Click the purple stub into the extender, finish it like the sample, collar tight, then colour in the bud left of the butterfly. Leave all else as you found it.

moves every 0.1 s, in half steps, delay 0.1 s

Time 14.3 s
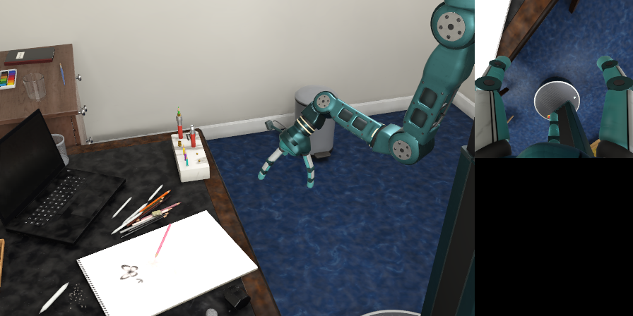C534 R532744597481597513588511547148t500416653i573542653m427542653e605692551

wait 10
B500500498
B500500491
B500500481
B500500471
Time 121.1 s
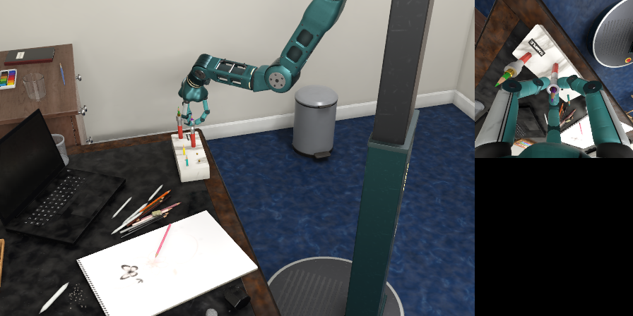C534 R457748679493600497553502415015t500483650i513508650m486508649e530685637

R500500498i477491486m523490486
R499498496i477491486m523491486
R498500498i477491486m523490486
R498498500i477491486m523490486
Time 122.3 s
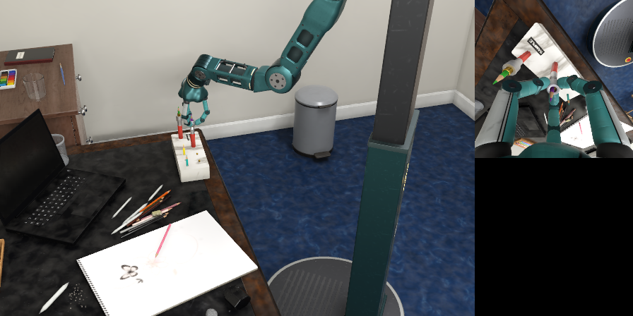C534 R457748678492600497553502415015t500484650i513508650m486508649e530685637

R501502496i477492486m523490486
R499500496i477491486m523490486
R496498497i477491486m523490486
R496500499i477491486m523490486
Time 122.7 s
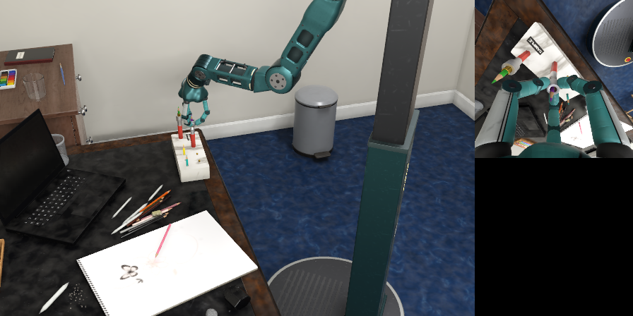C534 R457748677493600497553502415015t500483650i513508650m486508649e530685637

R498502502i477491486m523490486
R500504502i477492486m523490486
R500504500i477492486m523490486
Ri477492486m523490485
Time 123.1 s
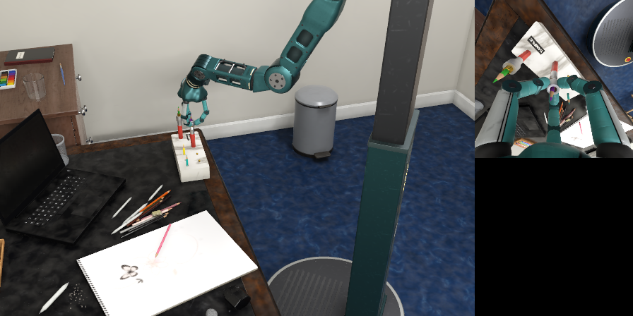C534 R456748677493600497553502415015t500483650i513508650m486508649e530685637

R502504498i477492486m523490485
R500502500i477492486m523490485
R498502500i477492486m523490486
Ri477492486m523490486
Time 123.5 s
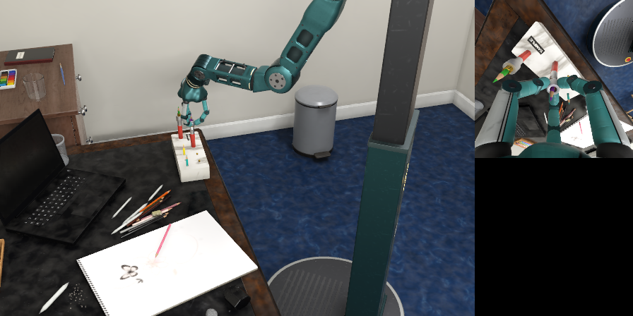C534 R456748677493600497553502415015t500483650i513508650m486508649e530685637

Ri477492486m523490485
Ri477492486m523490485
Ri477492486m523490485
Ri477492486m523490485
R500500498i477492486m523490485
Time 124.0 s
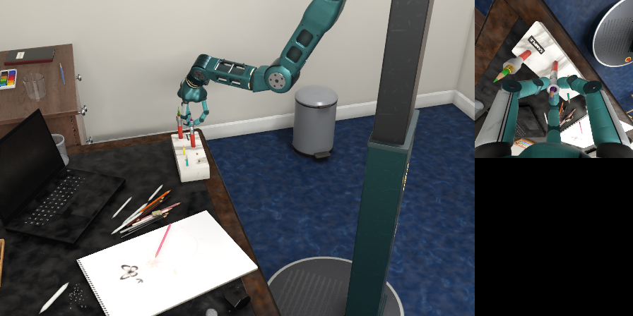C534 R456748677493600497553502415015t500483650i513508650m486508649e529685637

R500494500i477492486m523490485
R500494502i477492486m523490485
R501498504i477492486m523490486
R501502504i477492486m523490486
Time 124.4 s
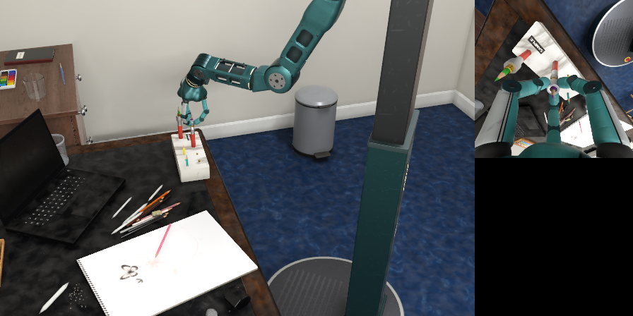C534 R456747677493600497553501415015t500483650i513508650m486508649e530685637

R502504502i477492486m523490485
R500504500i477492486m523490485
R500506500i477492486m523490485
R500506500i477492486m523490485
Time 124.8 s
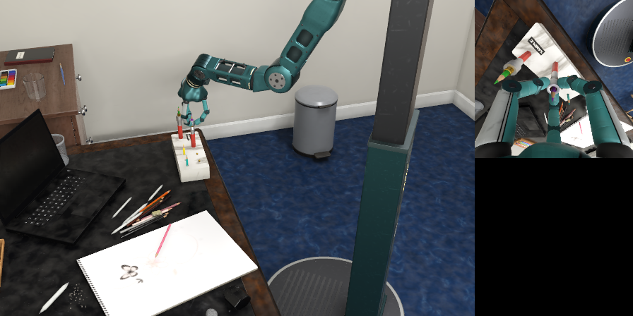C534 R456748678493600497553501415015t500483650i513508650m486508649e530685637

Ri477492486m523490486
Ri477492486m523490486
Ri477492486m523490486
Ri477492486m523490486
R502506500i477492486m523490486
Ri477492486m523490486
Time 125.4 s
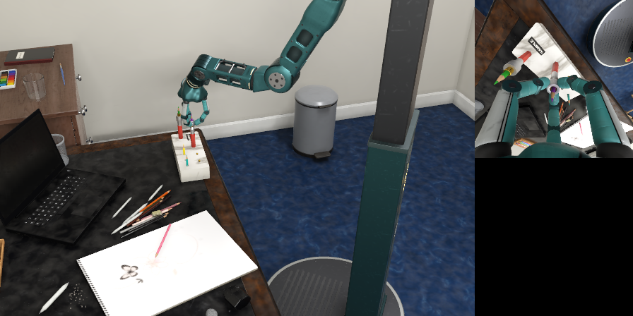C534 R456748678493600497553502415015t500483650i513508650m486508649e529685637

R502508498i477492486m523490486
R500510498i477492486m523490486
R500510500i477492486m523490486
R502510500i477492487m523490486
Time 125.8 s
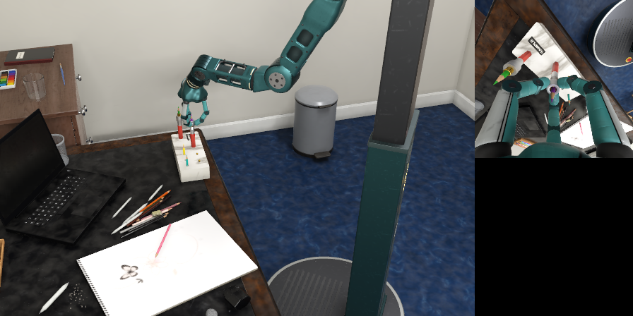C534 R456748678492600497553502415015t500483650i513508649m486508649e529685637

Ri477492487m523490486
Ri477492487m523490486
Ri477492487m523490486
Ri477492487m523490486
Ri477492487m523490486
R502506498i477492487m523490486
Ri477492487m523490486
R502504500i477492486m523490486
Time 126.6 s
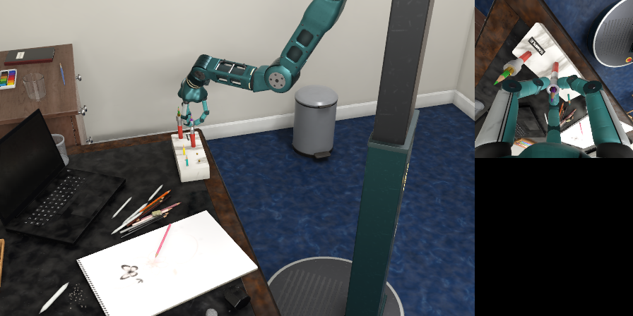C534 R456748678492600497553502415015t500483650i513508650m486508649e529685637

R500502500i477492486m523490486
R498502498i477492486m523490486
R498502500i477492486m523490486
R499500504i477492486m523490486
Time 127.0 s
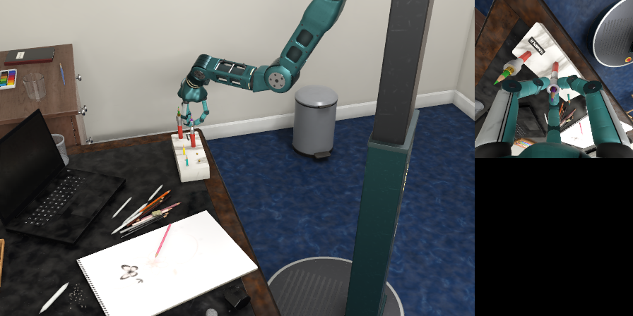C534 R456748678493600497553502415015t500483650i513508650m486508649e529685637

Ri477492486m523490486
R502498502i477492486m523490486
R502496500i477492486m523490486
R502500500i477492486m523490486
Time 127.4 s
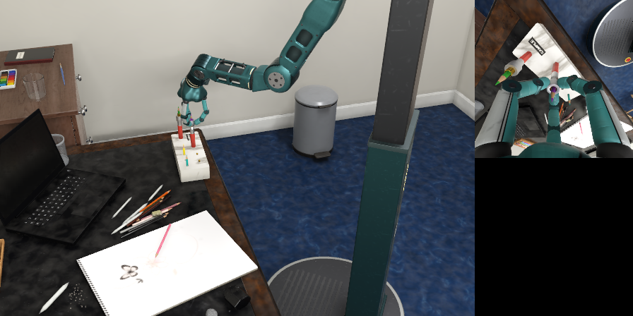C534 R456748678493600497553501415015t500483650i513508650m486508649e529685637

R500504500i477492486m523490485
R500506500i477492486m523490485
Ri477492486m523490485
R500506500i477492486m523490486
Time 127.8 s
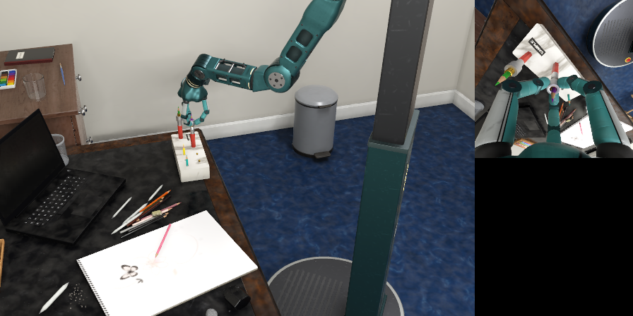C534 R456748678493600497553502415015t500483650i513508650m486508649e529685637

R500504498i477492486m523490486
R502502498i477492486m523490486
R503502496i477492487m523490486
R502500498i477492487m523490486
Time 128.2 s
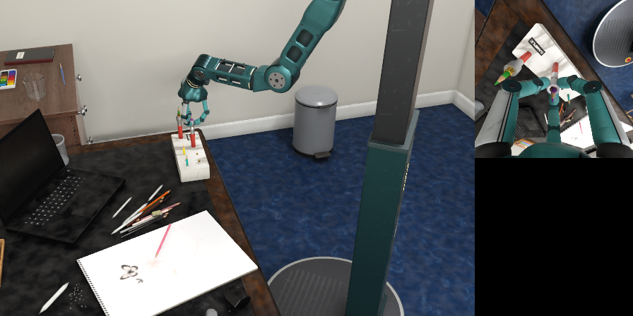C534 R456748678493600497553502415015t500483650i513508650m486508649e529685637

R500498498i477492486m523490486
R499500496i477492486m523490486
R498502498i477491486m523490486
Ri477491486m523490486
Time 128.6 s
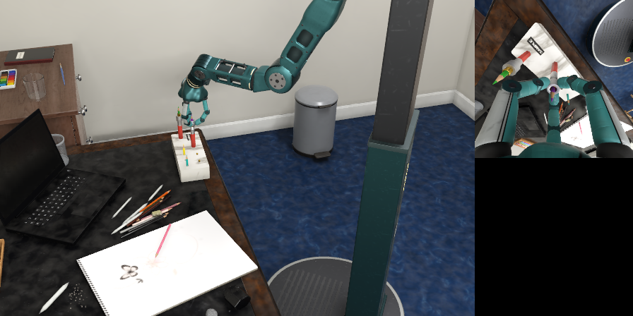C534 R456748678493600497553501415015t500483650i513508650m486508649e530685637

R500504502i477491486m523490486
Ri477491486m523490486
R500504500i477491486m523490486
Ri477491486m523490486
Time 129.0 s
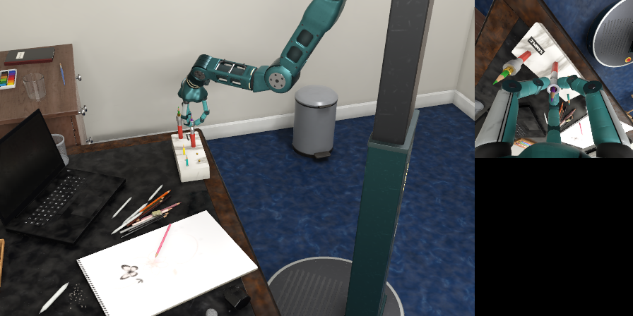C534 R456748678493600497553502415015t500483650i513508650m486508649e530685637

R500502498i477491486m523490486
Ri477491486m523490486
R498502498i477491486m523490486
R496498499i477491486m523490486
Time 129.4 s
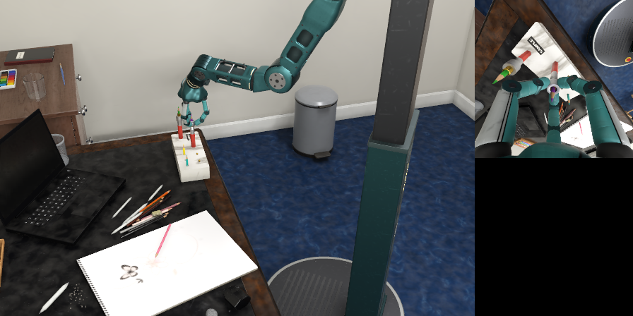C534 R456748678493600497553502415015t500483650i513508650m486508649e530685637

Ri477491486m523490486
R498500502i477491486m523490486
R497498504i477491486m523490486
R497498504i477491486m523490486
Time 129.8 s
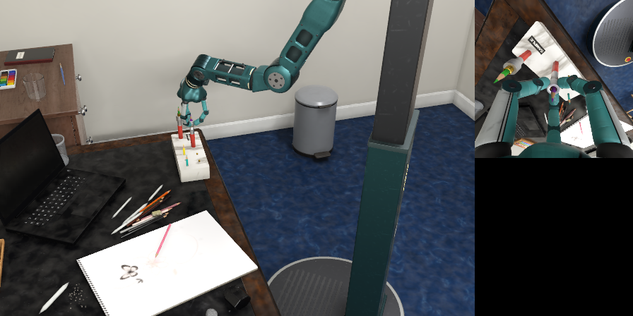C534 R456748678493600497553501415015t500483650i513508650m486508649e529685637

Ri477491486m523490486
R500502500i477491486m523490486
R500504500i477491486m523490486
R500506500i477491486m523490486
R500506500i477491486m523490486
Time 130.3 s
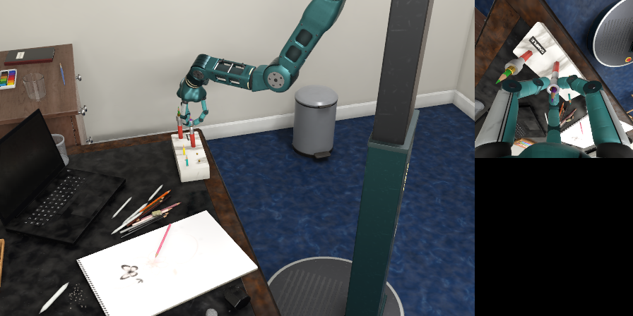C534 R455748678493600497553502415015t500483650i513508650m486508649e529685637

Ri477491486m523490486
R502504500i477491486m523490486
R502502502i477491486m523490486
Ri477491486m523490486
R502500502i477491486m523490486
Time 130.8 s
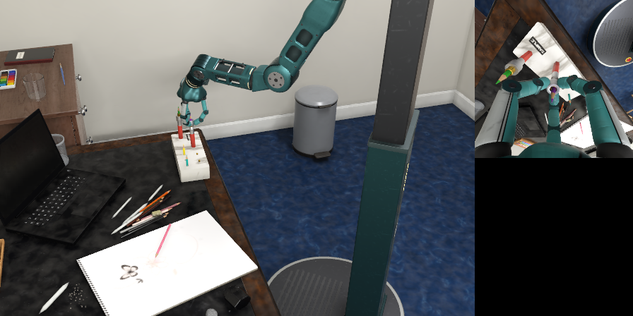C534 R455748678493600497553502415015t500483650i513508650m486508649e529685637

R504500503i477491486m523490486
R502500500i476491486m523490486
R502496500i476491486m523490486
R502498500i476491485m523490485
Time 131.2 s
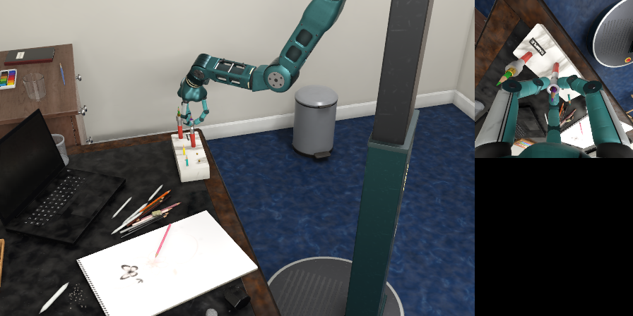C534 R456748679493600497553501415015t500483650i513508650m486508649e529685638

R502502500i476491485m523490485
R502506500i476491485m523490485
R500506500i476491485m523490485
R500506500i477492486m523490486
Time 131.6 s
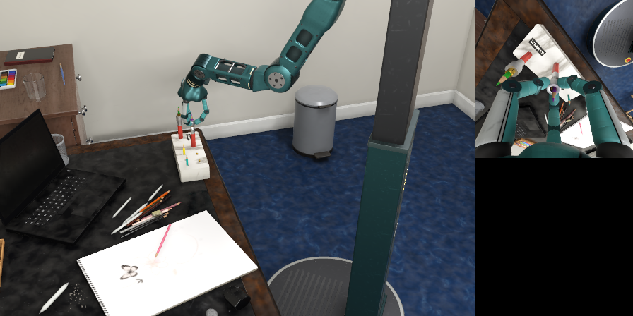C534 R456748679493600497553502415015t500483650i513508650m486508649e529685637

Ri477492486m523490485
R500504498i477492486m523490485
R502502498i477492486m523490485
Ri477492486m523490485
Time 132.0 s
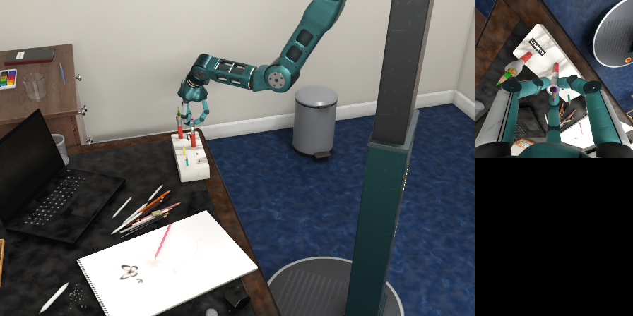C534 R456748678493600497553502415015t500483650i513507650m486508649e529685638

R504500499i477492486m523490485
R505498497i477492486m523490485
Ri477492486m523490485
R498498498i477492486m523490485
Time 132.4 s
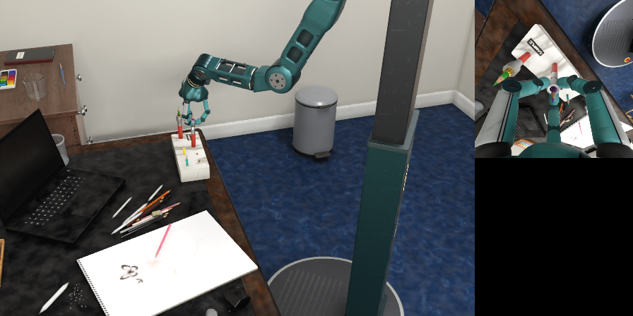C534 R457748678493600497553501415015t500483650i513508650m486508649e530685637

Ri477492486m523490485
R496500499i477492486m523490485
R498502500i477492486m523490485
R500504500i477492486m523490485
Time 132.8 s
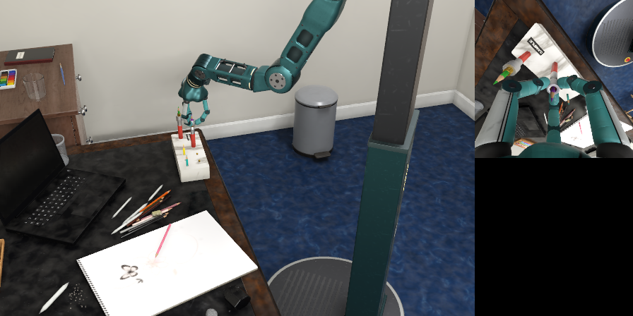C534 R457748678493600497553501415015t500483650i513508650m486508649e530685637

R500506500i477492486m523490485
Ri477492486m523490486
R502506498i477492486m523490486
R502508498i477492486m523490486
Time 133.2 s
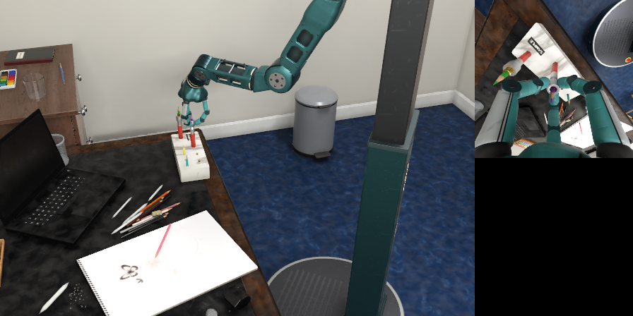C534 R456748678493600497553502415015t500483650i513508650m486508649e530685637

R502508500i477492486m523490486
Ri477492486m523490486
Ri477492486m523490486
Ri477492486m523490486
R502506498i477492486m523490486
Ri477492486m523490486
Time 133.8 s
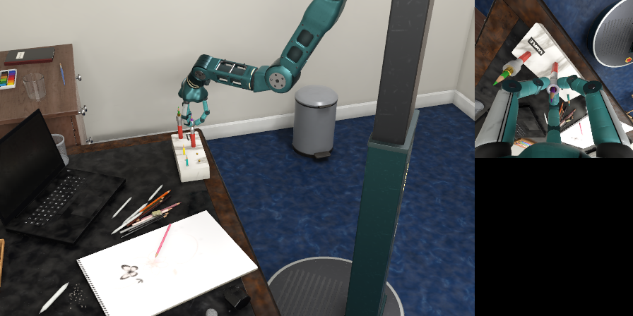C534 R456748678492600497553502415015t500483650i513508650m486508649e530685637

Ri477492486m523490486
Ri477492486m523490486
Ri477492486m523490486
R502506500i477492486m523490486
R504504501i477492486m523490486
R503502496i477492486m523490486
Ri477492486m523490486
R500500498i477492486m523490486
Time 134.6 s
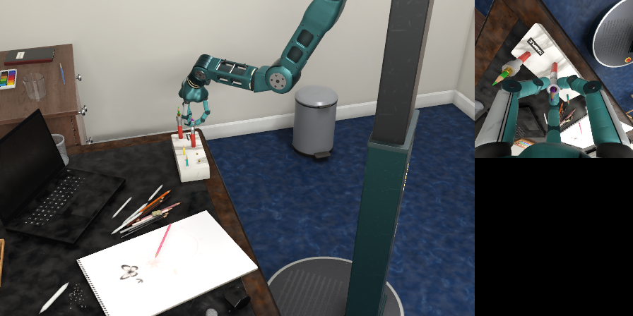C534 R457748678493600497553502415015t500483650i513508650m486508649e530685637

R498498498i477492486m523490486
R496500497i477492486m523490486
R496502499i477492486m523490485
R498504502i477492486m523490485
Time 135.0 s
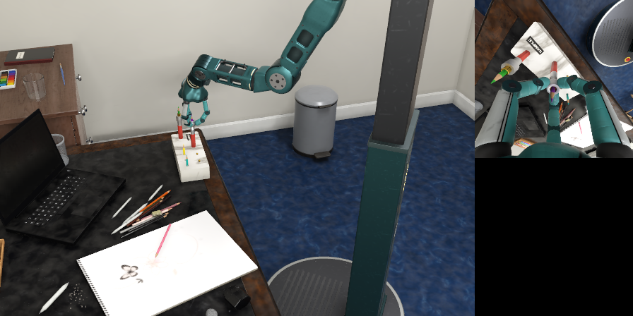C534 R457748677493600497553501415015t500483650i513508650m486508649e530685637

R500506500i477492486m523490485
R502506500i477492486m523490486
R504504501i477492486m523490486
R502502498i477492486m523490486
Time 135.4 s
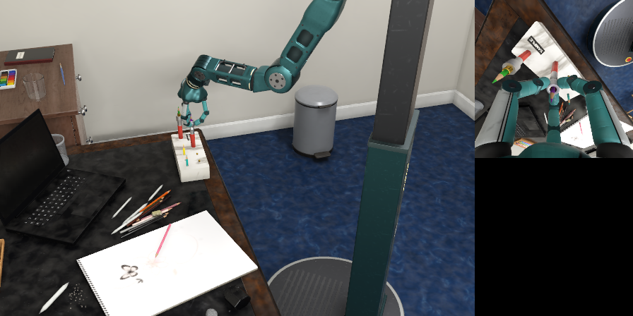C534 R456748677492600497553502415015t500483650i513508650m486508649e530685637

Ri477492486m523490486
R498502498i477492486m523490486
R496498499i477492486m523490486
Ri477492486m523490486
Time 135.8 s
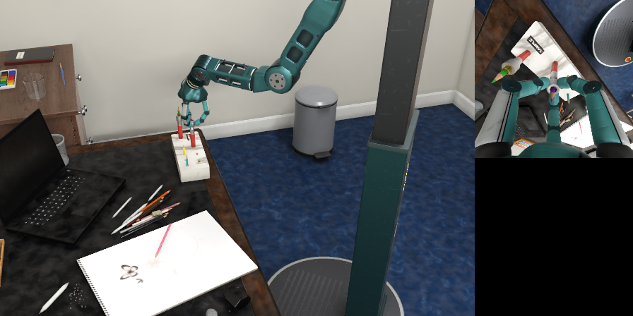C534 R456748677493600497553502415015t500483650i513508650m486508649e530685637

R498500502i477492486m523490485
R497498504i477492486m523490485
R497498504i477492486m523490485
R498502502i477492486m523490485
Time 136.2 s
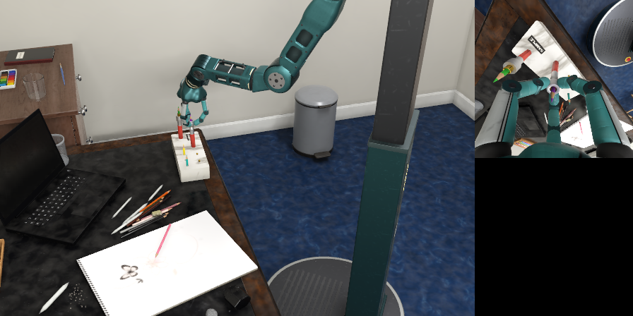C534 R455748677493600497553501415015t500483650i513508650m486508649e529685637

R500504500i477492486m523490485
R500504500i477492486m523490485
R500506498i477492486m523490485
R502504498i477492486m523490485
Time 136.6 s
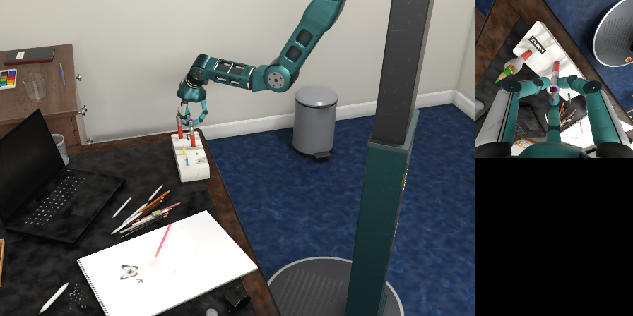C534 R455748678493600497553502415015t500483650i513507650m486508649e529685637

R502500500i477492486m523490485
R500502502i477492486m523490485
R497500504i477492486m523490485
R499498504i477492486m523490485
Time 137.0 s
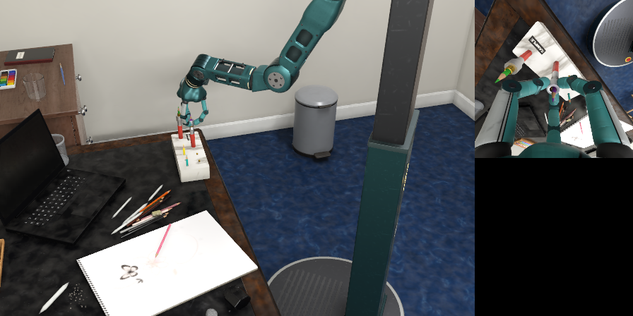C534 R455748678493600497553502415015t500483650i513507650m486508649e529685637

R500500502i477492486m523490485
R500498502i477492486m523490485
R502496502i477492486m523490485
R502500502i477492486m523490485
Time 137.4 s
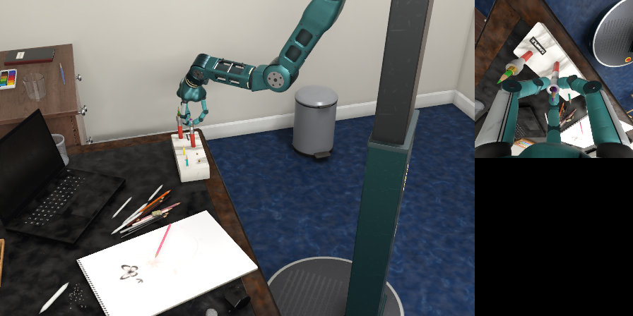C534 R455748678493600497553501415015t500483650i513507650m486508649e529685638

R500504500i477492486m523490485
R500504500i477492486m523490485
R500504500i477492486m523490485
R500506500i477492486m523490485
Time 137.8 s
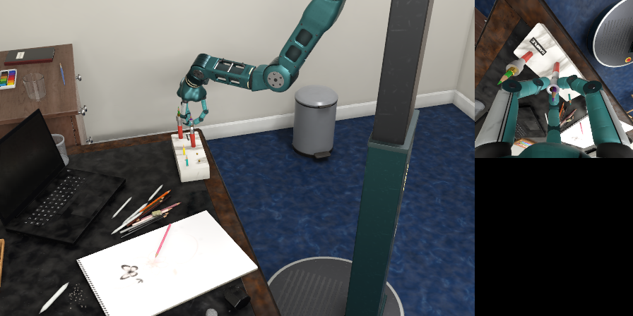C534 R455748678493600497553502415015t500483650i513507650m486508649e529685638

Ri477492486m523490485
R500504498i477492486m523490485
R502502498i477492486m523490485
R504500501i477492486m523490485
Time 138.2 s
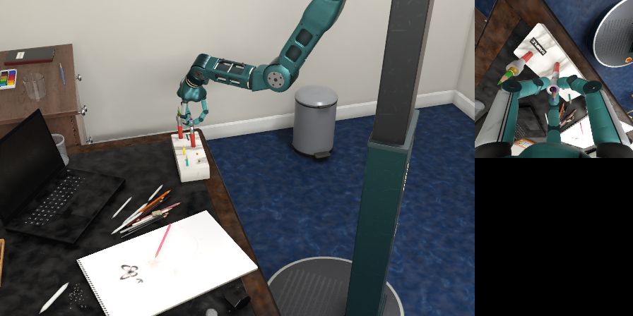C534 R455748679493600497553502415015t500483650i513507650m486508649e529685638

R502500502i477492486m523490485
R502498502i477492486m523490485
R504500501i477492486m523490485
Ri477492486m523490485
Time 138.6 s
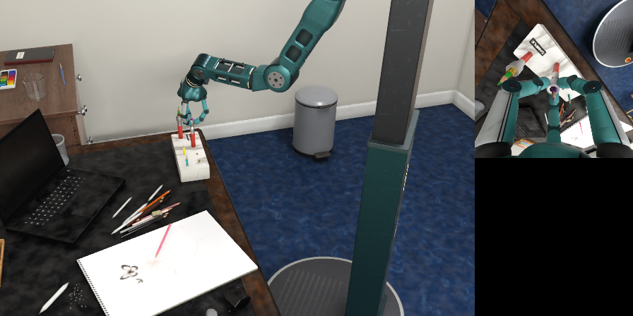C534 R456748679493600497553501415015t500483650i513507650m486508649e529685638

R500504500i477492486m523490485
R500504500i477492486m523490485
R500506500i477492486m523490485
Ri477492486m523490485
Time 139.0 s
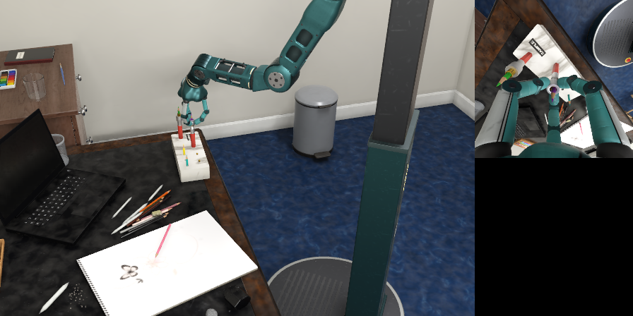C534 R456748679493600497553502415015t500483650i513507650m486508649e529685638

R500506498i477492486m523490485
Ri477492486m523490486
Ri477492486m523490486
R500504500i477492486m523490486
Ri477492486m523490486
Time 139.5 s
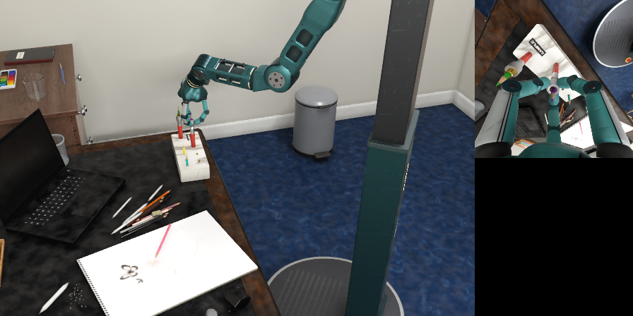C534 R456748679493600497553502415015t500483650i513507650m486508649e529685638

Ri477492486m523490486
R500506500i477492486m523490486
R502506498i477492486m523490486
R507504493i477492486m523490486
R507504493i477492486m523490486
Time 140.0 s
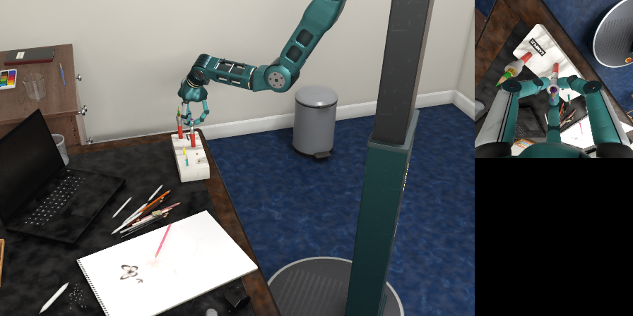C534 R456748678493600497553502415015t500483650i513507650m486508649e529685638

R503502494i477492486m523490485
Ri477492486m523490485
R498500498i477492486m523490486
R496498497i477492486m523490486
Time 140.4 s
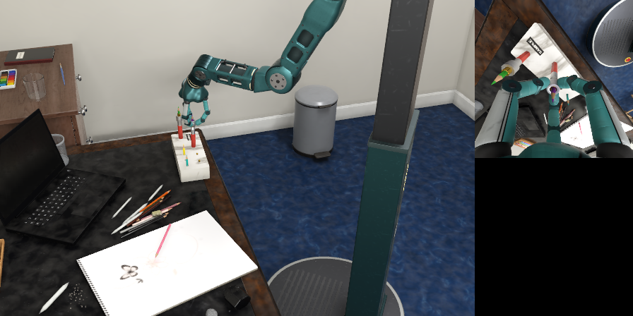C534 R457748678493600497553502415015t500483650i513507650m486508649e530686637

Ri477492486m523490486
R496498499i477492486m523490485
R494496499i477492486m523490485
R496500499i477492486m523490485
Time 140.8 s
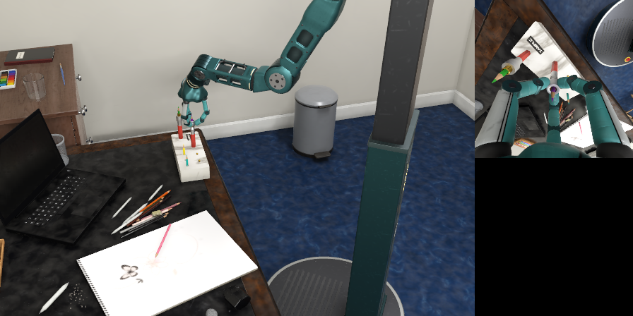C534 R456748677493600497553501415015t500483650i513507650m486508649e530685637

Ri477492486m523490485
R500504500i477492486m523490485
R500506500i477492486m523490485
R502506500i477492486m523490485
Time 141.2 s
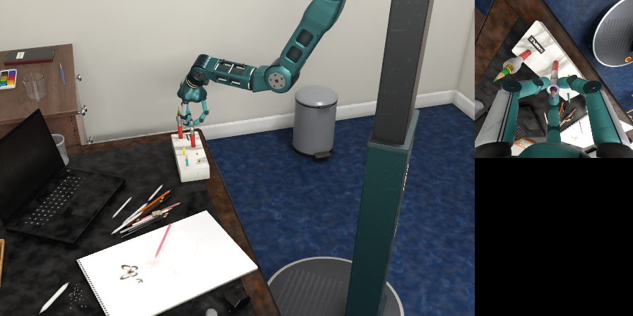C534 R456748677493600497553502415015t500483650i513507650m486508649e529685637

R504504499i477492486m523490485
Ri477492486m523490485
R500502500i477492486m523490485
Ri477492486m523490485
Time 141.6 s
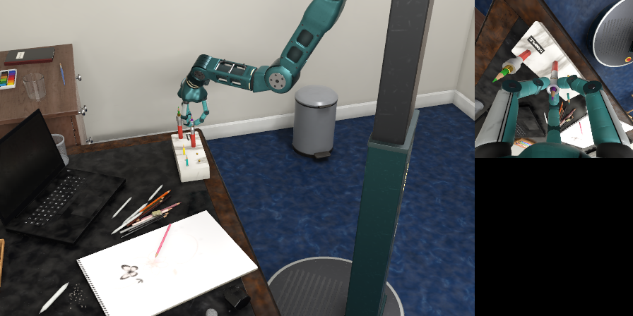C534 R456748677493600497553502415015t500483650i513507650m486508649e530685637

R498500500i477492486m523490485
R496498501i477492486m523490485
R496500501i477492486m523490485
R498498502i477492486m523490485
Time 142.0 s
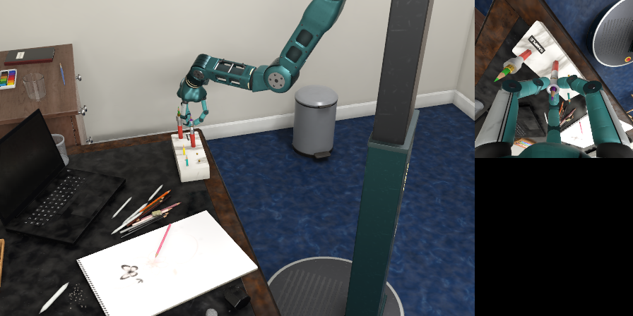C534 R455748677493600497553501415015t500483650i513507650m486508649e529685637

R500498502i477492486m523490485
R500500502i477492486m523490485
R500502502i477492486m523490485
R500502502i477492486m523490485
